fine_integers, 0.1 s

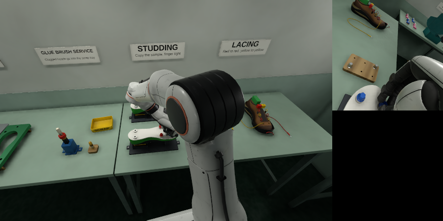R 525 1 143, 1 -1 -100, -31 -95 0, 3, tips 21 53 176, 34 77 178, 8 78 178, -15 61 79, -31 59 72. Base. Camera 24 139 761, 73 -17 -67, -22 -97 0
52517,104,14313,30957,-4983,228,289,2088,5342,17650,3404,7693,17786,831,7830,17826,-1472,6114,7926,-3130,5933,7241,0,0,0

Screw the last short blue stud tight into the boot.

52473,41,14337,29138,-11710,61,0,2185,6374,17277,3286,7223,17582,808,7205,17495,-1509,6167,7888,-3015,5898,7321,-19,-14,0
